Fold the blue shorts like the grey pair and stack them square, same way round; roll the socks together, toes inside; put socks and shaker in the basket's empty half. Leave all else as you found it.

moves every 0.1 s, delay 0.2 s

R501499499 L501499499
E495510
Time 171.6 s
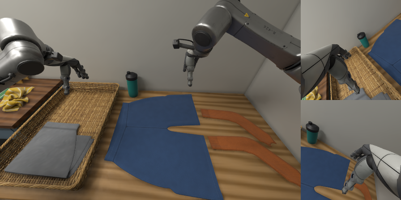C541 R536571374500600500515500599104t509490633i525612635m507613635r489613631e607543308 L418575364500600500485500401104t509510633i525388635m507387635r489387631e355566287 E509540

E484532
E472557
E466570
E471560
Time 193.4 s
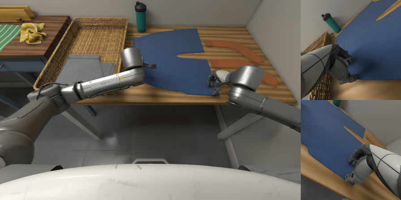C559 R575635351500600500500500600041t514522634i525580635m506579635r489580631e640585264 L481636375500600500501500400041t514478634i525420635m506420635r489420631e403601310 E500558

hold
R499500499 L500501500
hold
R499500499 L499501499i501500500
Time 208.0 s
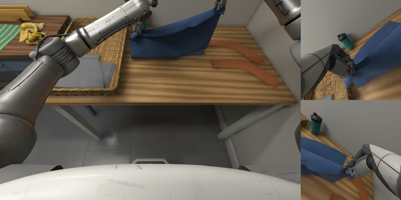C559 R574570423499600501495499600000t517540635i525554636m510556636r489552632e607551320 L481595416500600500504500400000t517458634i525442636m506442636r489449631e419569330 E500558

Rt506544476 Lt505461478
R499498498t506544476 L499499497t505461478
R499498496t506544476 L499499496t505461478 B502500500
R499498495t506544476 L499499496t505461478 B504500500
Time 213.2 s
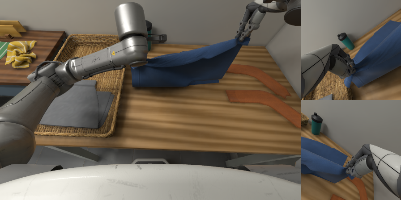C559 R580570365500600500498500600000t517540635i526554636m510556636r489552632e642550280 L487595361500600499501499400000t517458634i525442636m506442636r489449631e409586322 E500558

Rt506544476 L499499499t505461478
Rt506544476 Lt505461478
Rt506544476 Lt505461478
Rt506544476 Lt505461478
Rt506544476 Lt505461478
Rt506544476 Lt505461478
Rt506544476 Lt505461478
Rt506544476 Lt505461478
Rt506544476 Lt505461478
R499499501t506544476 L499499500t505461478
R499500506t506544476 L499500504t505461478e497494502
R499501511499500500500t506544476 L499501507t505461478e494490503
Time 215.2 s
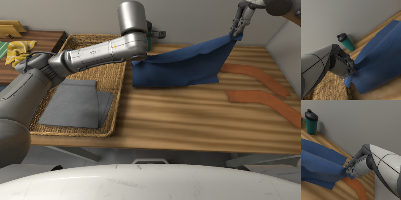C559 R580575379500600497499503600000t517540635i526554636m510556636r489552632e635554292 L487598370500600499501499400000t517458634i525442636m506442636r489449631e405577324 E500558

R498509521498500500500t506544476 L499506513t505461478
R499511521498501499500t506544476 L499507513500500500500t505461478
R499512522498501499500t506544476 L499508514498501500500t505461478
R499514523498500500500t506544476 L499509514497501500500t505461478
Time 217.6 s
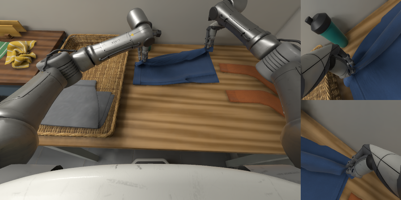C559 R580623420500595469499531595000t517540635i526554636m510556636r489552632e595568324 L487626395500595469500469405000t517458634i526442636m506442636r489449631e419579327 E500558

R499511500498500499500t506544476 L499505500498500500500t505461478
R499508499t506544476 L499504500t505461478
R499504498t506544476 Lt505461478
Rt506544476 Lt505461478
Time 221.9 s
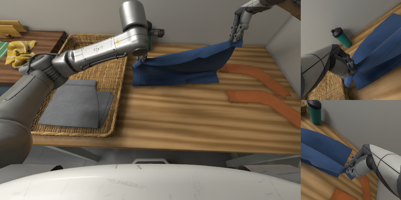C559 R581578372500597475500525597000t517540635i526554636m510556636r489552632e634553294 L487603371501599488501488401000t517458634i526442636m506442636r489449631e407580324 E500558

R498506503499499500500t506544476 L499502500499500500500t505461478
R499510504t506544476 L499502501t505461478
R500511506499500500500t506544476 L499503502499500500500t505461478
R499513507t506544476 L499504502499500500500t505461478
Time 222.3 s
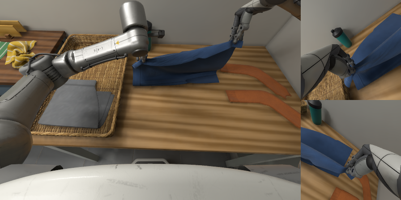C559 R581580373500597474499526597000t517540635i526554636m510556636r489552632e633554295 L487604371500599487501487401000t517458634i526442636m506442636r489449631e407580324 E500558

R498515508499500500500t506544476 L499505503t505461478
R499517509499500500500t506544476 L499506504499500500500t505461478
R499516511499500500500t506544476 L499506504t505461478
R499517511t506544476 L499506504t505461478
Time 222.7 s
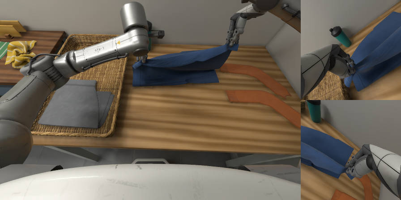C559 R581587377500596472500528596000t517540635i526554636m510556636r489552632e631558297 L487606372500599486501486401000t517458634i526442636m506442636r489449631e407580323 E500558

R499516511499500500500t506544476 L499506505t505461478
R499516511t506544476 L499505505499500500500t505461478
R499515511t506544476 L499505504t505461478
R499510507t506544476 L499503503t505461478
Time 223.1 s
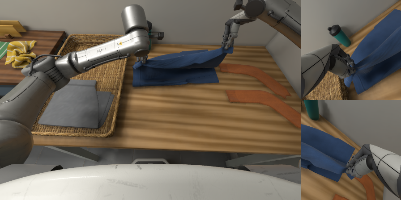C559 R581594382500595470500530595000t517540635i526554636m510556636r489552632e628561300 L487609375500599485501485401000t517458634i526442636m506442636r489449631e408581323 E500558

Rt506544476 Lt505461478
Rt506544476 Lt505461478
Rt506544476 Lt505461478
Rt506544476 Lt505461478
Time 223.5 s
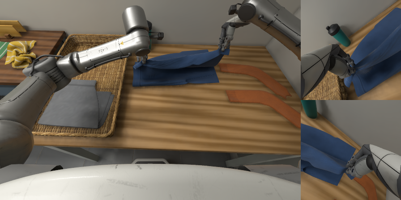C559 R581598384500595470500530595000t517540635i526554636m510556636r489552632e627563301 L487610376500599484501484401000t517458634i526442636m506442636r489449631e408581323 E500558

Rt506544476 Lt505461478
Rt506544476 Lt505461478
Rt506544476 Lt505461478
Rt506544476 Lt505461478
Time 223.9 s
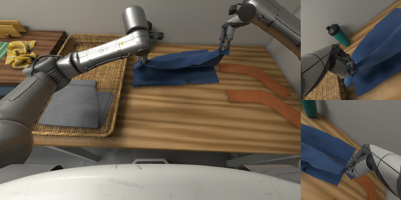C559 R581598384500596471500529596000t517540635i526554636m510556636r489552632e627563301 L487610376500599484501484401000t517458634i526442636m506442636r489449631e408581323 E500558

Rt506544476 Lt505461478
Rt506544476 Lt505461478
Rt506544476 Lt505461478
R499497498t506544476 Lt505461478
R499490496t506544476 L499497497t505461478
R499483494t506544476 L499494495t505461478
R498478492501500500500t506544476 L499492493501500499500t505461478
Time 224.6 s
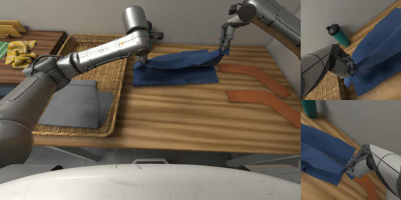C559 R581597384500596470500530596000t517540635i526554636m510556636r489552632e627562301 L487610376500599484501484401000t517458634i526442636m506442636r489449631e408581323 E500558

R498476489t506544476 L499491492t505461478
R498474486501500500500t506544476 L499491492501500500500t505461478
R498473484502500500500t506544476 L499490492502500500500t505461478
R499475483t506544476 L498490492t505461478
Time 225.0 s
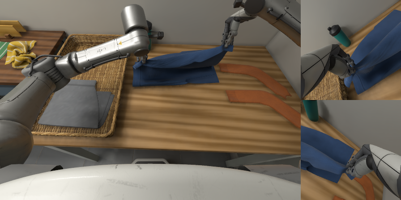C559 R581589381500596472500528596000t517540635i526554636m510556636r489552632e629558299 L487607373501599485501485401000t517458634i526442636m506442636r489449631e407581323 E500558

R499475481501500500500t506544476 L498490491501501500500t505461478e497494501
R498477480502500500500t506544476 L499490491501500500500t505461478e496489503
R499479479502500500500t506544476 L499490491501500500500t505461478e495488503
R499483478502500500500t506544476 L499490492501500500500t505461478e495489503
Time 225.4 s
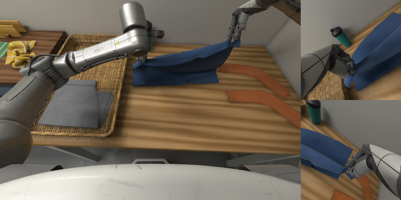C559 R581578374500597475500525597000t517540635i526554636m510556636r489552632e633553295 L487604370500599487500487401000t517458634i526442636m506442636r489449631e406579324 E500558

R499484478502500500500t506544476 L499491492501500500500t505461478e495488503
R499487480502500500500t506544476 L499493494501500500500t505461478e495487503
R499489484t506544476 L499494495t505461478e496489502
R500494490t506544476 Lt505461478e498494501
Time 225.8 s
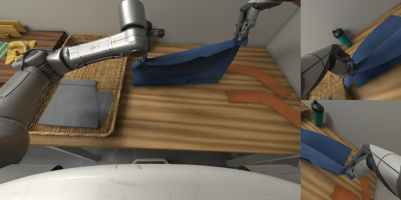C559 R581572365500598478500522598000t517540635i526554636m510556636r489552632e637549289 L487600368501599489501489401000t517458634i526442636m506442636r489449631e404573325 E500558

R500498496500500500500t506544476 Lt505461478
Rt506544476 L499499499t505461478
Rt506544476 Lt505461478
R499498499t506544476 Lt505461478
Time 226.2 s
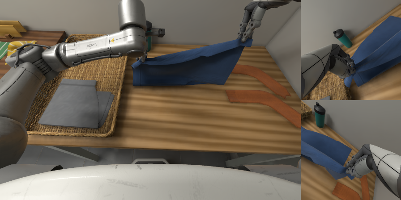C559 R581570362500598479500521598000t517540635i526554636m510556636r489552632e638549288 L487599367501599489501489401000t517458634i526442636m506442636r489449631e403572325 E500558

Rt506544476 Lt505461478
Rt506544476 Lt505461478
Rt506544476 Lt505461478
Rt506544476 Lt505461478
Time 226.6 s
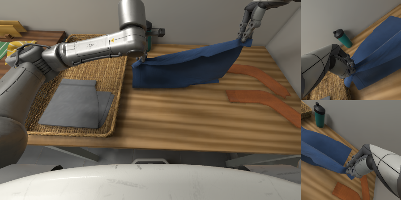C559 R581570362500598479500521598000t517540635i526554636m510556636r489552632e638549288 L487599367501599489501489401000t517458634i526442636m506442636r489449631e403572325 E500558

Rt506544476 Lt505461478
Rt506544476 Lt505461478
Rt506544476 Lt505461478
R499500500t506544476 L498500500t505461478
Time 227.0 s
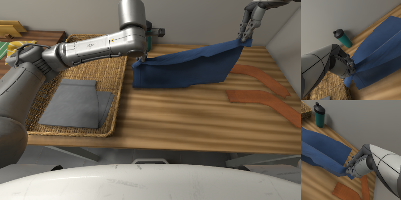C559 R581570362500598479500521598000t517540635i526554636m510556636r489552632e638549288 L487599367501599489501489401000t517458634i526442636m506442636r489449631e403572325 E500558

R499503503t506544476 L499501501t505461478
R499506505499500500500t506544476 L499502503t505461478
R499508507t506544476 L499502504499500500500t505461478
R499509508499500500500t506544476 L498503504t505461478
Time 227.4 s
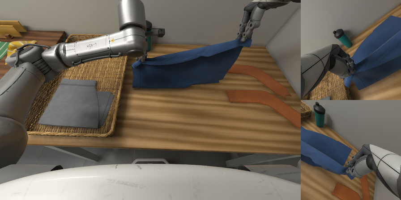C559 R581571363500598479500521598000t517540635i526554636m510556636r489552632e638550289 L487600367501599489500489401000t517458634i526442636m506442636r489449631e403572325 E500558

R499511509499500500500t506544476 L499503505499501500500t505461478
R499512510499500500500t506544476 L499504505499501500500t505461478
R499513511498500500500t506544476 L499505505499500500500t505461478
R499514512t506544476 L499506505499500500500t505461478
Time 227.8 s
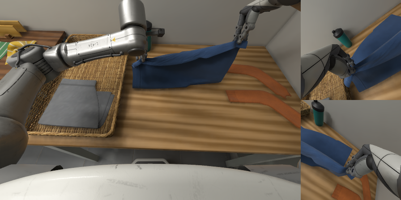C559 R581576367500597477500523597000t517540635i526554636m510556636r489552632e636553291 L487601370500599487500487401000t517458634i526442636m506442636r489449631e404572325 E500558

R499514513499500500500t506544476 L499506506498500500500t505461478
R499514513499500500500t506544476 L499505506t505461478
R499515513499499499500t506544476 L499505505499500500500t505461478
R499515513499500499500t506544476 L499506505499500500500t505461478
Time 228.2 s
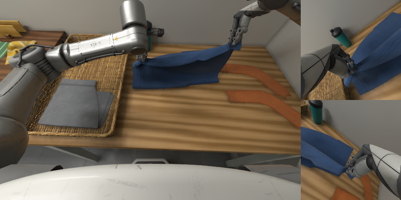C559 R581583373500597474500526597000t517540635i526554636m510556636r489552632e633556295 L486604372500599485500485401000t517458634i526442636m506442636r489449631e404573325 E500558

R499515513499500500500t506544476 L499507506498500500500t505461478
R499515513499500500500t506544476 L499507506t505461478
R499515512499500500500t506544476 L499506506499500500500t505461478
R499515511499500500500t506544476 L499506506t505461478
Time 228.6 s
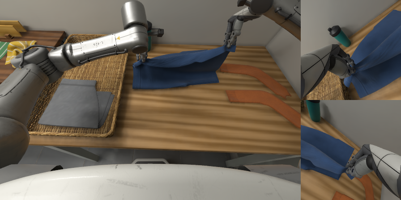C559 R581590379500596472499528596000t517540635i526554636m510556636r489552632e629560299 L486607375500598482500482402000t517458634i526442636m506442636r489449631e406574325 E500558

R499513510499500500500t506544476 L499505505499500499500t505461478
R499512509t506544476 L499505504t505461478
R499510508t506544476 L499504503499500500500t505461478
R499507505500500500500t506544476 L499503502t505461478
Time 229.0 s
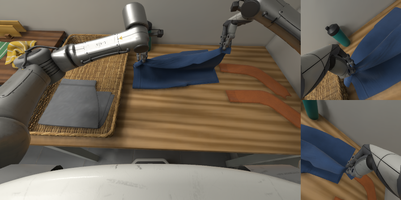C559 R581596384500595469499531595000t517540635i526554636m510556636r489552632e626563302 L486610378500598480500480402000t517458634i526442636m506442636r489449631e406575325 E500558

Rt506544476 Lt505461478
Rt506544476 Lt505461478
R499498499500500499500t506544476 Lt505461478
Rt506544476 Lt505461478
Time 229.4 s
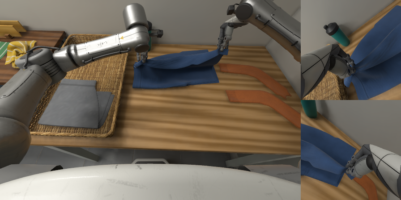C559 R581599386500595469499531595000t517540635i526554636m510556636r489552632e625564302 L486612379500598480500480402000t517458634i526442636m506442636r489449631e407575325 E500558

Rt506544476 Lt505461478
Rt506544476 Lt505461478
Rt506544476 Lt505461478
Rt506544476 Lt505461478
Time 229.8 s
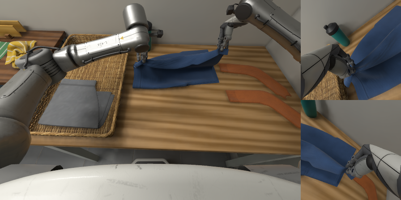C559 R581599386500595469500531595000t517540635i526554636m510556636r489552632e625564303 L486612379500598480500480402000t517458634i526442636m506442636r489449631e407575325 E500558

R499500499t506544476 L499499500t505461478
R499503502499500500500t506544476 L499501502499500500500t505461478
R499506506t506544476 L499503504498500500500t505461478
R499509509498500500500t506544476 L499505506497500500500t505461478
R499511511498500500500t506544476 L499506507497500499500t505461478
R500512512497500500500t506544476 L499507508496500499500t505461478
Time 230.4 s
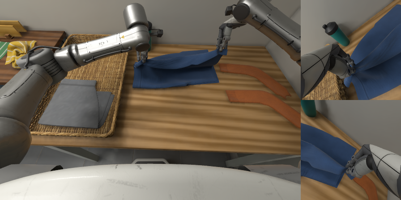C559 R581602389500594467500533594000t517540635i526554636m510556636r489552632e623565305 L487613381500597477500477403000t517458634i526442636m506442636r489449631e408575326 E500558

R500513512497500500500t506544476 L499508508496500500500t505461478
R500514512497500500500t506544476 L499508508496500500500t505461478
R500515513498500500500t506544476 L499508508496500500500t505461478
R500515514498500500500t506544476 L499508509496499500500t505461478
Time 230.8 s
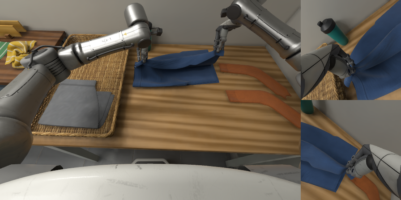C559 R581608394500593462499538593000t517540635i526554636m510556636r489552632e618566309 L487617384500596471500471404000t517458634i526442636m506442636r489449631e411575327 E500558

R499515514497500500500t506544476 L499509508496500500500t505461478
R499515514497500499500t506544476 L499509508496500500500t505461478
R499516513497500499500t506544476 L499509507496500500500t505461478
R500516513497500500500t506544476 L499509507496500500500t505461478
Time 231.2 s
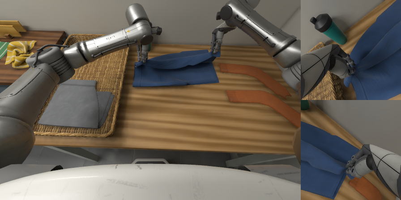C559 R581615400500591458499542591000t517540635i526554636m510556636r489552632e611568315 L487621388500594465500465406000t517458634i526442636m506442636r489449631e415575328 E500558

R500515512497500500500t506544476 L499509506497500500500t505461478
R499514512498500499500t506544476 L500508506497500500500t505461478
R499512511498500499500t506544476 L499507506497500499500t505461478
R499512509498500500500t506544476 L499506505497500499500t505461478
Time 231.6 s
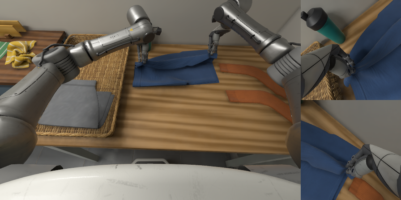C559 R581622406500589453499547589000t517540635i526554636m510556636r489552632e602568320 L487625391500591459500459409000t517458634i526442636m506442636r489449631e419575328 E500558

R499510508498500500500t506544476 L499506503498500500500t505461478
R499509507t506544476 L499505503498500500500t505461478
R499507506499500499500t506544476 L499504502t505461478
Rt506544476 L499502500499500500500t505461478
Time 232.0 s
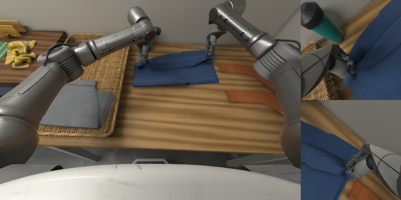C559 R581627410499587450499550587000t517540635i526554636m510556636r489552632e593568325 L486628393500590455500455410000t517458634i526442636m506442636r489449631e422575329 E500558

Rt506544476 L499500499t505461478
Rt506544476 Lt505461478
Rt506544476 Lt505461478
R499499498t506544476 Lt505461478
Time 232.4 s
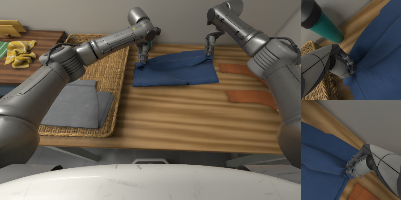C559 R582628411500586450500550586000t517540635i526554636m510556636r489552632e590567326 L487629393500589454500454411000t517458634i526442636m506442636r489449631e423575329 E500558

Rt506544476 Lt505461478
R499498500t506544476 Lt505461478
R499498502t506544476 L500499500t505461478
R499498505t506544476 Lt505461478
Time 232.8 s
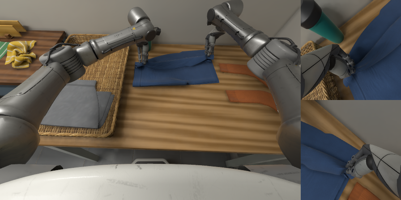C559 R582628411500587450500550587000t517540635i526554636m510556636r489552632e590567326 L487629393500589455500455411000t517458634i526442636m506442636r489449631e423575329 E500558

R499499506t506544476 L499499501t505461478
R499499506t506544476 Lt505461478
R499498505t506544476 L499499500t505461478
Rt506544476 L499498500t505461478
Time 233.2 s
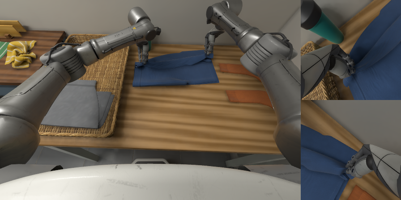C559 R582629415500586450500550586000t517540635i526554636m510556636r489552632e581564330 L487629394500589455500455411000t517458634i526442636m506442636r489449631e423575329 E500558

R498497497t506544476 Lt505461478
Rt506544476 Lt505461478
Rt506544476 Lt505461478
R499498495t506544476 Lt505461478
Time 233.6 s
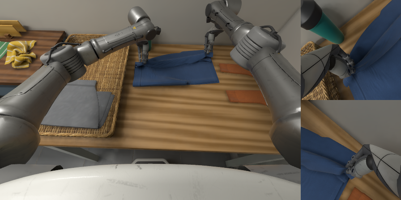C559 R582628416500586450500550586000t517540635i526554636m510556636r489552632e575562332 L487629394500589455500455411000t517458634i526442636m506442636r489449631e424575329 E500558

Rt506544476 Lt505461478
Rt506544476 Lt505461478
Rt506541479i493477488m496487493r500501500 Lt505464481i495524489m500513493r500498500
Rt502522490i498495497m497499497r500510501 Lt501481491i497509495m500501497r500491501
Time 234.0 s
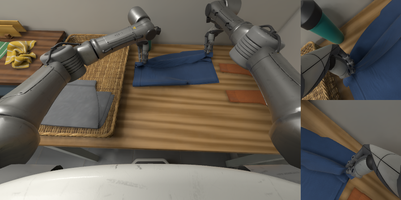C559 R582628417500587450500550587000t517540635i526554636m510556636r489552632e574561332 L487629394500589455500455411000t517458634i526442636m506442636r489449631e424575329 E500558

Rt498495498i500516501m499516499r500520501 Lt498508499i500486500m500487499r500480501
Rt497480500i500527501m499524500r500523500 Lt496522501i500480500m499480500r500477501
Rt496475500i499522499m499522499r500522500 Lt496526501i500478499m500483499r500477500
Rt497481501i499515499m499513500r500513499 Lt497519501i500486499m500487500r500487499
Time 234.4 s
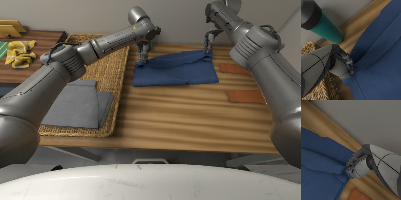C559 R582628417500587450500550587015t516537633i526567637m508569635r489569632e574561332 L487629394500589455500455411016t516463633i525431636m506431635r489432632e424575329 E500558

Rt499494500i499505499m499504500 Lt499506500i500495499
hold
Ri500499500 Lt500499500i500501500
Ri500499500 Lt500499500
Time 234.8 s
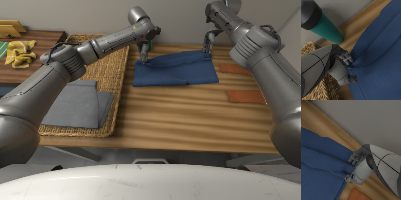C559 R582628417500587450500550587045t514520634i525581636m506582635r489582631e574561332 L487629394500589455500455411046t514480634i524418635m506418635r489419631e424575329 E500558

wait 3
R498497495
L500498499
R498497495
R499497494
R499496494501500500500 L499497498
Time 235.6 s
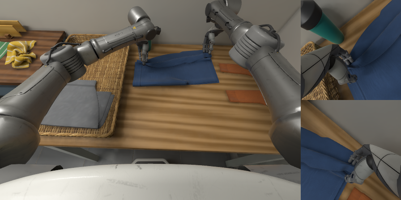C559 R582628417500587450500550587045t514520634i525581636m506582635r489582631e574561333 L487628394500589455500455411045t514480634i524418635m506418635r489419631e424575329 E500558

R499496494502500500500 L499496498502500500500
R499494495504500500500 L500493498504500500500
R499490495505500500500 L500491497505500500500
R499488494506500501500 L499488497505500500500e494495501
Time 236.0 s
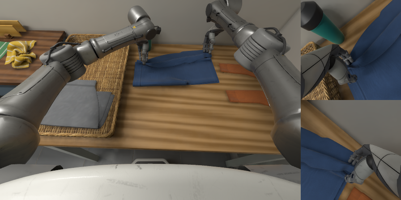C559 R582627416500588452500548588045t514520634i525581636m506582635r489582631e583564330 L487627394500590456500456410045t514480634i524418635m506418635r489419631e422575329 E500558

R499485495506500501500 L498486496505500500500
R499483495506500500500 L499484497505500500500
R498482496505500500500 L499483497505500500500
R498483496505500500500 L499482496505500500500
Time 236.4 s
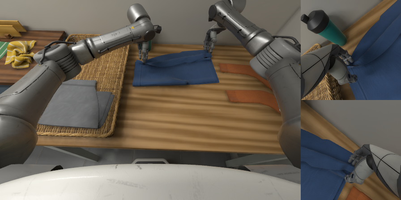C559 R582622416500591459499541591045t514520634i525581636m506582635r489582631e595567324 L487623393500593463500463407045t514480634i524418635m506418635r489419631e418573329 E500558

R498483496506500501500 L499483495505500500500
R499483494507501501500 L499483495506500500500
R498483492507500500500 L500483494506500500500
R496482491507500500500e516499489 L501483492506500500500
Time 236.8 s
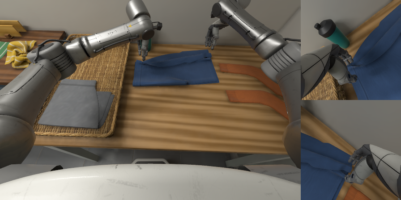C559 R581616415500595468500532595045t514520634i525581636m506582635r489582631e603567320 L487616393500596471501471404045t514480634i524418635m506418635r489419631e415571329 E500558

R496483490507500500500 L501483491506500500500
R495482488507500500500 L501483491506500500500
R495482487507500500500 L501483490506500500500
R495481486507500501500 L502482490506500499500
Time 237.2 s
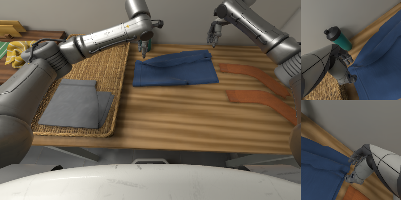C559 R580609412500598478500522598045t514520634i525581636m506582635r489582631e611568314 L487609390500598480501480402045t514480634i524418635m506418635r489419631e412570328 E500558

R495483486506500501500 L502482490505500500500
R495483486506500500500 L502483490505500500500
R495486488505500500500 L502486491504500500500
R496491493 L501492494502500500500
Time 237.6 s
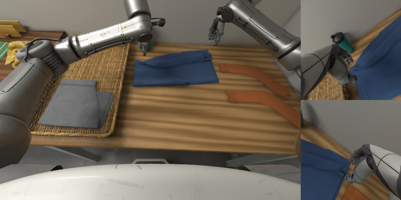C559 R578602407500599488500512599045t514520634i525581636m506582635r489582631e618568309 L489602387500599488501488401045t514480634i524418635m506418635r489419631e410569328 E500558

hold
hold
hold
hold
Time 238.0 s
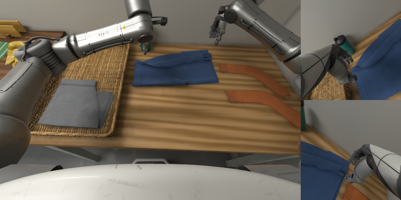C559 R577599405500600492500508600045t514520634i525581636m506582635r489582631e619568308 L489599385500600491501491400045t514480634i524418635m506418635r489419631e410569328 E500558

R501499499 L500502496500502500500
R503500500 L501506493500505500500
R504502500 L502511491499507500500e494504497
R505502501 L504515490499509500500
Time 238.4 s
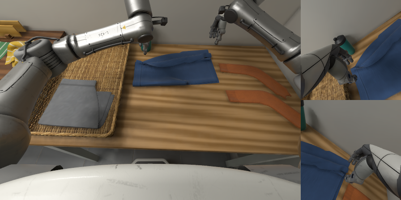C559 R578599405500600492500508600045t514520634i525581636m506582635r489582631e619568307 L490600385500600491499491400045t514480634i524418635m506418635r489419631e409570328 E500558

R507502501 L505520489498511500500
R508503501 L504524489498513500500
R508504502 L503527491498514500500
R508503502 L503529492498514500500
